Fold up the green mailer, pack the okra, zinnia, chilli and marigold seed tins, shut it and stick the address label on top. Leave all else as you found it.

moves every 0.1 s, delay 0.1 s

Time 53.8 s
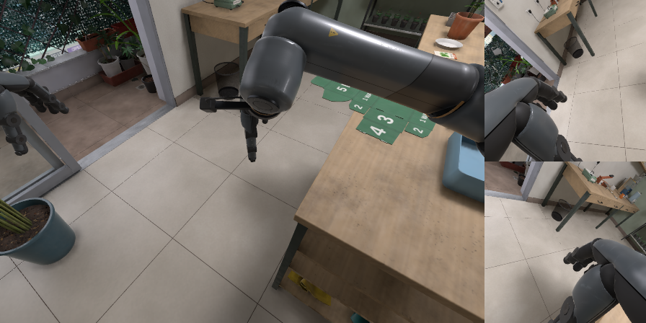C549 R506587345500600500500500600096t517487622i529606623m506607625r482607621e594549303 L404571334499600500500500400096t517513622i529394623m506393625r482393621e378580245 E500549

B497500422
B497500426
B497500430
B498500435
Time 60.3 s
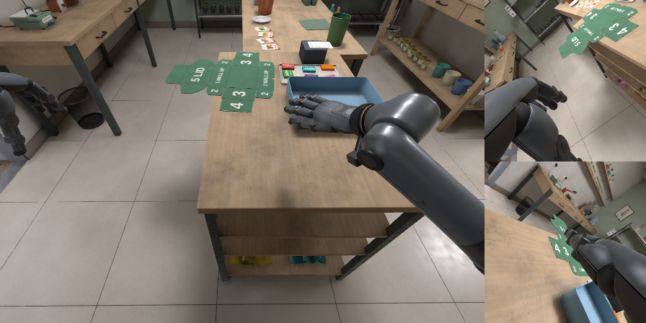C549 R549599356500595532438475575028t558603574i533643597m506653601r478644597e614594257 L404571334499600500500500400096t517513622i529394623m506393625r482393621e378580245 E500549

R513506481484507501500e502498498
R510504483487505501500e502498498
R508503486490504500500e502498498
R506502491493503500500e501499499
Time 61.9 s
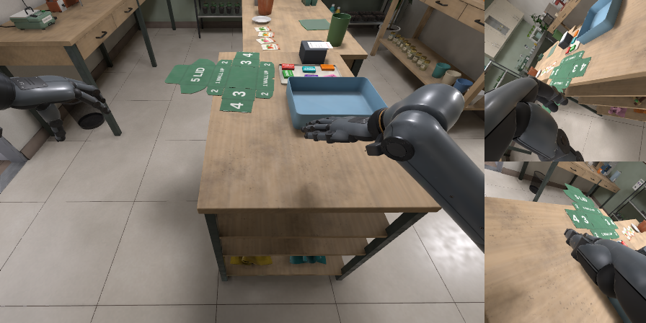C549 R557603344500600501450499586028t558603574i533643597m506653601r478644597e615593256 L413582353493593536426519435089t517506624i528402625m506400625r483401621e383589249 E500549

L514519529515531517500i500503499m500505500
L516521529516527523500t500497500i500504500m500505500r500505500
L516522529517526526500t500501500m500501500
L516522529517525526500t500493501i500506501m500503500r500505500
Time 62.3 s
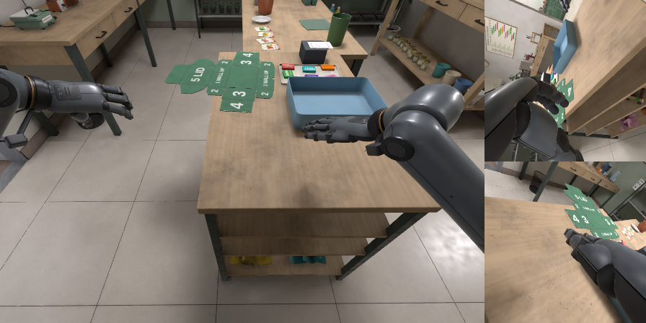C549 R557603344500600501450499586028t558603574i533643597m506653601r478644597e615593256 L418589365491582556404509472082t517504624i528405624m506405624r483406621e384588256 E500549

L515522529517525526500t500502499i500502500r500502500
R500500500 L515523530517525527500t500496499i500504500m500505500r500505500
L514524530517525527500t500493499i500503500m500505500
L515525530516524527500t500491499i500504500m500505500r500505500
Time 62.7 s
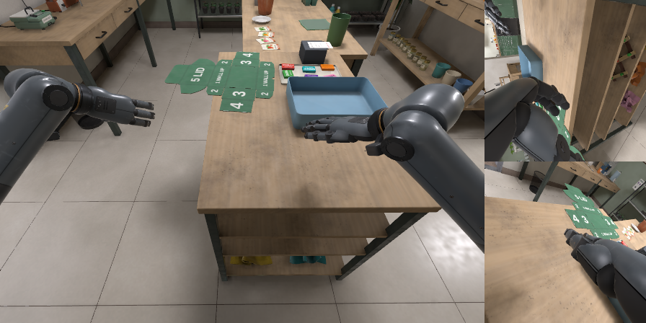C549 R557603344500600501450499586028t558603574i533643597m506653601r478644597e615593256 L425600381489558580406468511074t517501624i527410625m506409624r484411621e388587267 E500549

L516529532514518530500t500491500i500504500m500505500r500505500
L517533535512511534500t500496500i500503500m500505500r500505500
L519536536512507536500t500496500i500504500m500505500r500505500e527510529
L520537536512507536500t500496500i500504500m500505500r500505500
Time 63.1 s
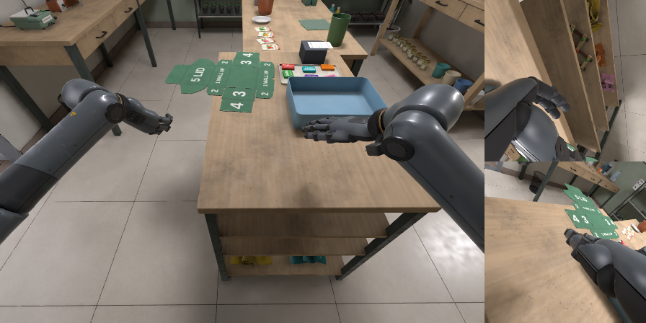C549 R557603344500600501450499586028t558603574i533643597m506653601r478644597e615593256 L431610394489539591430432521061t517491624i527414625m506414625r484416621e393588275 E500549

L519538536512507536500i500504500m500505500r500505500
L518538537513507535500t500494500i499506500m500505500r500505500
L518539536513507535500t500496500m500505500r500505500
L517536533511506533500t500496500i500505500m500505500
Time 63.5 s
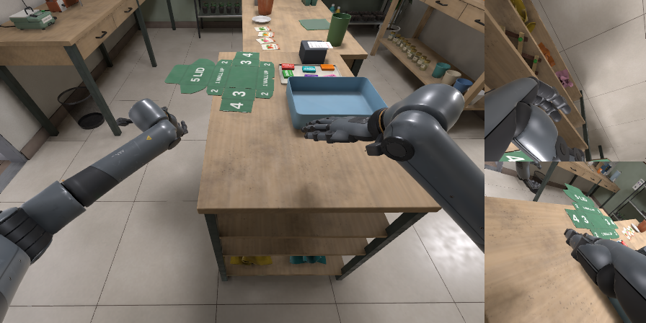C549 R557603344500600501450499586028t558603574i533643597m506653601r478644597e615593256 L438626410485515598476404511051t517487624i527419625m506420625r485422621e407592287 E500549

L512522520507504521500t499496500i500505500m500504500
L505507507503502508500r500501500
L499500500501500501500t500495499i500504499
Lt501488498i499507498m500504499
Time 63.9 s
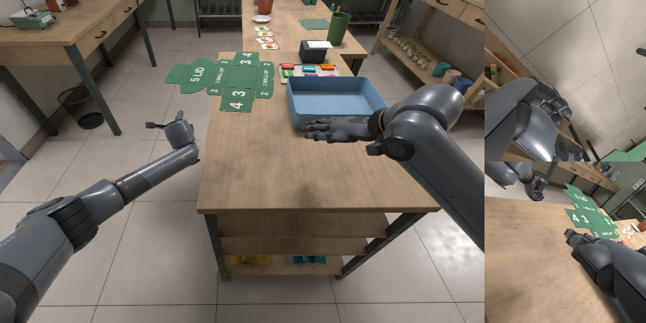C549 R557603344500600501450499586028t558603574i533643597m506653601r478644597e615593255 L443635420489500599509400501040t517482624i526426625m506426625r485425621e421594294 E500549

Lt500499500i500499500m500501500 B501500500
L500501500 B509500500
Li500496501m500498501 B523500499
Lm500499500 B538500499
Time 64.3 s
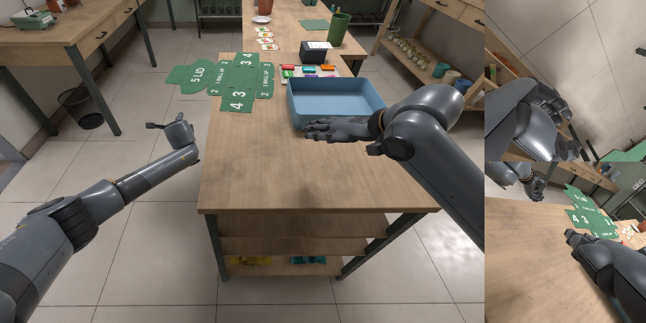C549 R557603344500600501450499586028t558603574i533643597m506653601r478644597e615593256 L443634420489500599509400501034t517478623i526427625m506427624r485425621e421595295 E500549

B549500499
B554500499
B553500499
B544500499
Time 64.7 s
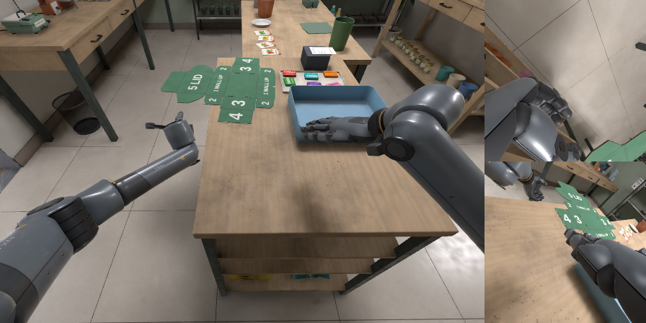C549 R557603344500600501450499586028t558603574i533643597m506653601r478644597e615593257 L443635419489500599509400501037t517480624i526426625m506426624r485425621e421594296 E500549

B532500499
B515500500
hold
hold
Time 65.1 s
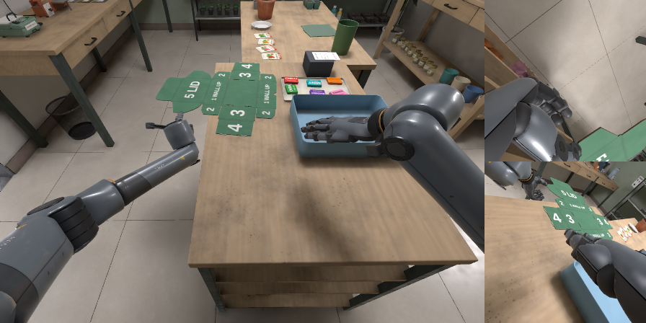C549 R557603344500600500450500586028t558603574i533643597m506653601r478644597e615593254 L443636419489500599509400501037t517480624i526426625m506426624r485425621e421594292 E500549

hold
hold
hold
hold
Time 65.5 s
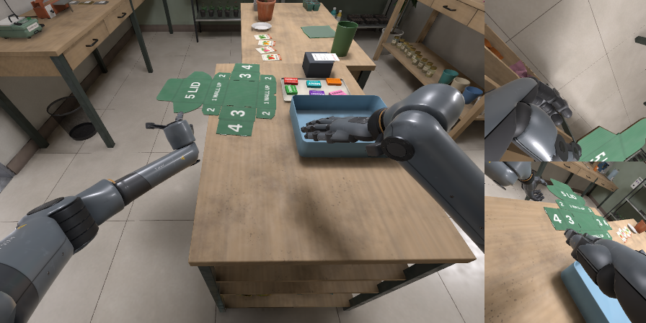C549 R557603344500600501450499586028t558603574i533643597m506653601r478644597e615593256 L443635420489500599509400501037t517480624i526426625m506426624r485425621e421594294 E500549

hold
hold
hold
L497500511t500498500i500502500m500501500r500502500
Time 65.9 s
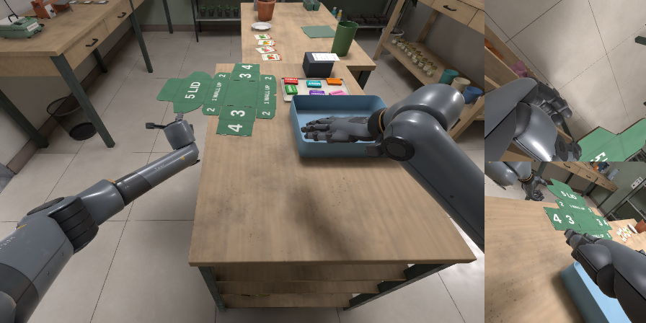C549 R557603344500600501450499586028t558603574i533643597m506653601r478644597e615593256 L443635420489500599509400501037t517480624i526426625m506426624r485425621e421594294 E500549

L494500521t501495500i500503500r500505500
L493499525t501485497i499508498m500504499
L493500524t500496500i500504500m500504500r500504500
L493500524t500499500i500504500m500504500r500503500
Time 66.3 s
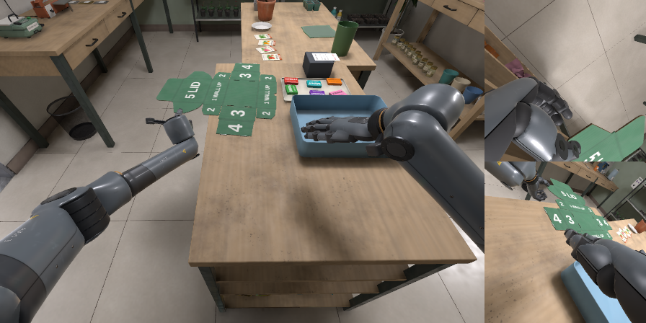C549 R557603344500600501450499586028t558603574i533643597m506653601r478644597e615593256 L440635428489500599509400501025t517472623i526431624m506429624r485430621e430590300 E500549

L494499522499499500500t500505501i500499501m500501501
L496498513t500494499i500503500m500501500r500502500
Lt500500501i500501500m500502500
L499500500500500500500t500496499i500503499
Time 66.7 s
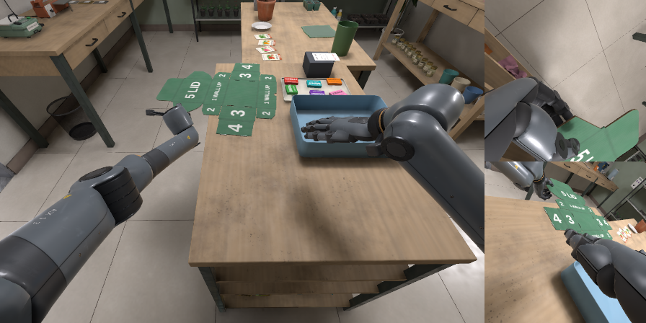C549 R557603344500600501450499586028t558603574i533643597m506653601r478644597e615593255 L438634435488500599509400501025t517473623i525432625m506431625r486432621e442586304 E500549

Lt501491498i499506499m500504499r501506500
Lt500497500i500504500m500504500r500505500
Lm500504500r500505500
Lt499501502i500502501m500504501r500505500
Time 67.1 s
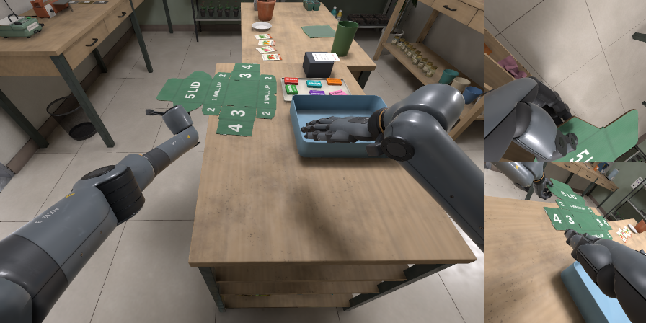C549 R557603344500600501450499586028t558603574i533643597m506653601r478644597e615593256 L438634436488500599509400501013t518466622i525438624m506435624r486437621e443585305 E500549

Lt500499501i500503501m500504501r500505500
Lt500497500i500504500m500505500r500505500
Lt500495500i499506500m500506500r500505500
Lt500495500i499506500m500506500r500505500
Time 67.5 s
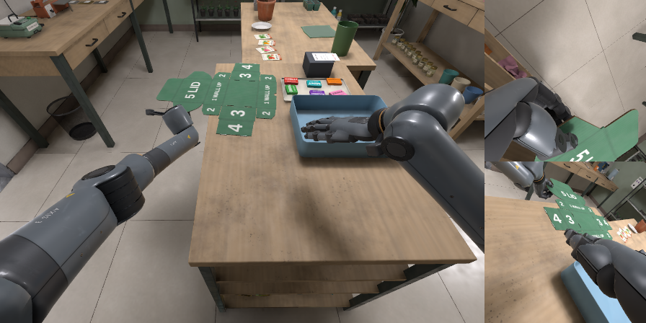C549 R557603344500600501450499586028t558603574i533643597m506653601r478644597e615593256 L438634436488500599509400501009t517466624i525441625m506440625r487443621e443585305 E500549

Lt500496500i499506500m500505500r500505500
Lt500495500i500505500m500506500
Lt500495498i500505498m500502499r500504500
Lt502482493i499511495m500504497r500504500
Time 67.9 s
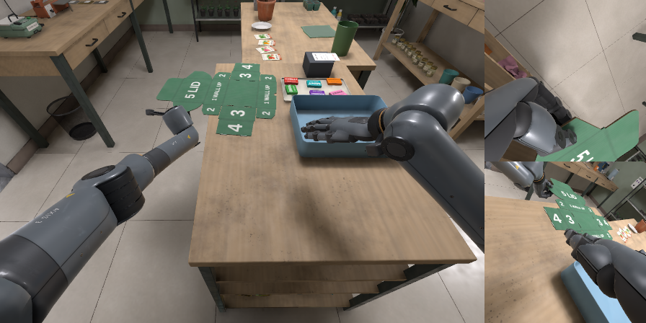C549 R557603344500600501450499586028t558603574i533643597m506653601r478644597e615593256 L438635436488500599509400501000t517463624i524445626m506447625r487448621e443585305 E500549

Lt504471485i499517491m500507495
Lt505468484i498519491m500508496r500506497
Lm500508496r501507496
hold
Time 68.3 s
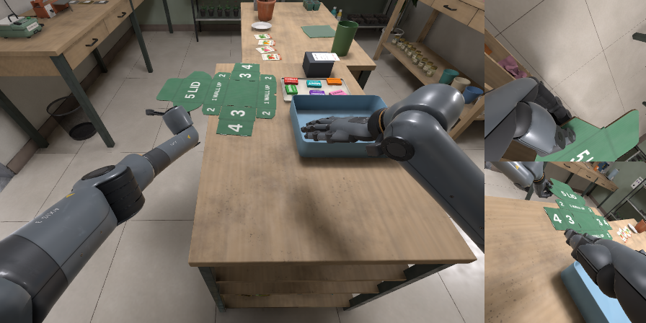C549 R557603344500600501450499586028t558603574i533643597m506653601r478644597e615593256 L438635436488500599509400501000t517460623i524446625m506447624r487449622e443585305 E500549

hold
L502501489500499500500
L503500477
L502499467501498500500
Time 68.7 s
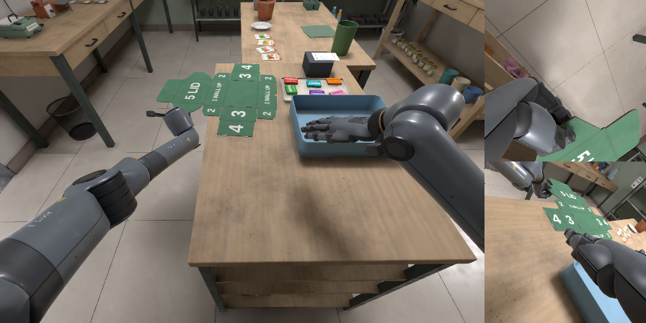C549 R557603344500600501450499586028t558603574i533643597m506653601r478644597e615593255 L439635432487501599509400502000t517460623i524446625m506447624r487450621e438587303 E500549

L504498463
L506498460501498500500
L506498461501498500500
L505499465
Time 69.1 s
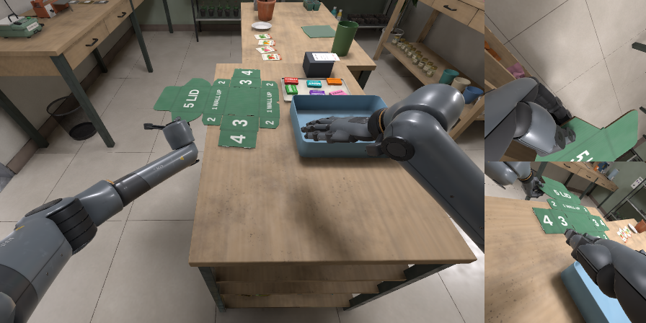C549 R557603344500600501450499586028t558603574i533643597m506653601r478644597e615593256 L441635416484500599509400502000t517460623i524446625m506447624r487450621e420595293 E500549

L504499472500499500500
L502500484500499500500
L501500495
hold
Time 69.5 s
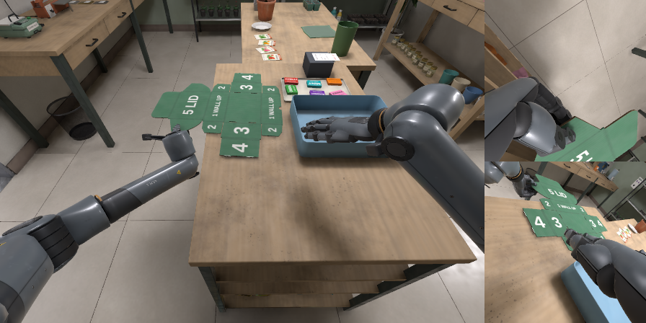C549 R557603344500600501450499586028t558603574i533643597m506653601r478644597e615593256 L442634407483500599509400502000t517460623i524446625m506447624r487450621e413598286 E500549

hold
L501500490
L501500480500499499500
L501499473501498500500
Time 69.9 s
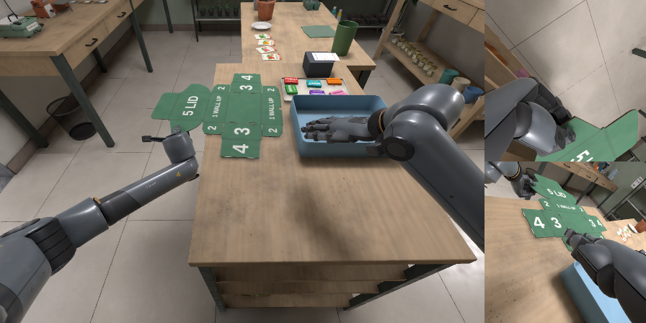C549 R557603344500600501450499586028t558603574i533643597m506653601r478644597e615593255 L443635402482501598508400502000t517460623i524446625m506447624r487450621e411599283 E500549

L502499470501498500500
L503500466
L503499463500499500500
L503499460500498500500
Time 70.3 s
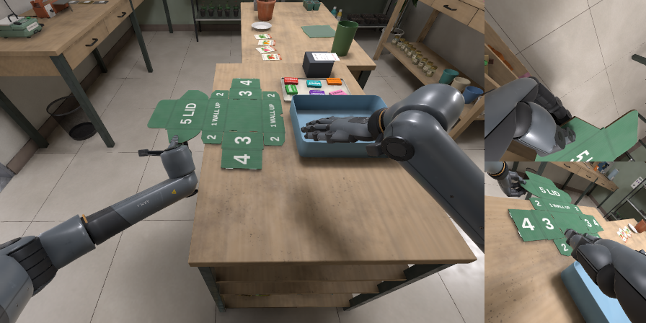C549 R557603344500600501450499586028t558603574i533643597m506653601r478644597e615593255 L444635388480500598509400502000t517460623i524446625m506447624r487450621e405601275 E500549

L503500457i498520491m500507497e489508474
L503500456501498500500
L503500456501498500500
L503500457
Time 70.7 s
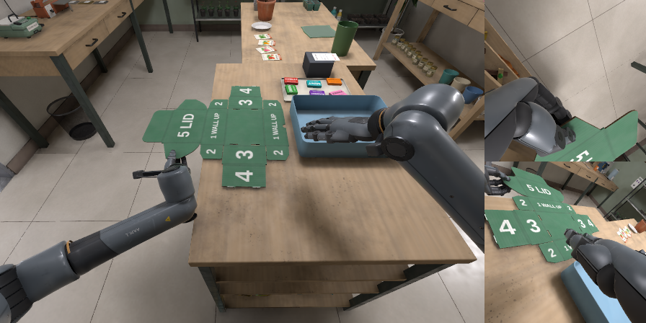C549 R557603344500600501450499586028t558603574i533643597m506653601r478644597e615593256 L445635372478500598509400502000t517460623i524447625m506448624r487450621e401604267 E500549

L502500458500499500500
L501500458
L501500460501499500500
L501500462
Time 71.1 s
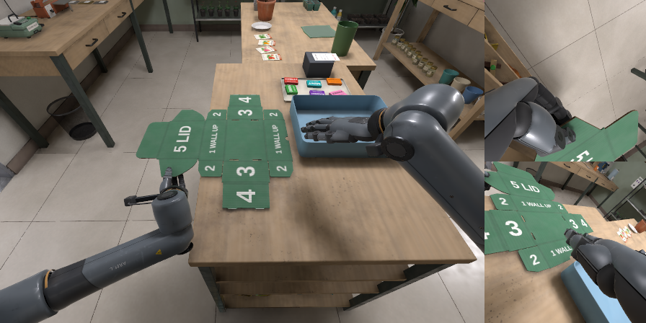C549 R557603344500600501450499586028t558603574i533643597m506653601r478644597e615593256 L446635353477501597508400503000t517460623i524447625m506448624r487450621e396604256 E500549

L501500464
L501500467
L501500470
L501500474
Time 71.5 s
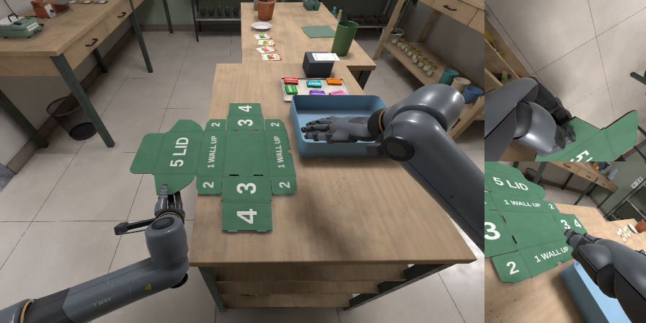C549 R557603344500600501450499586028t558603574i533643597m506653601r478644597e615593256 L446635337476500597508400502000t517460623i524447625m506448624r487450621e392603244 E500549

L501500478
L501500487
L500500496
hold
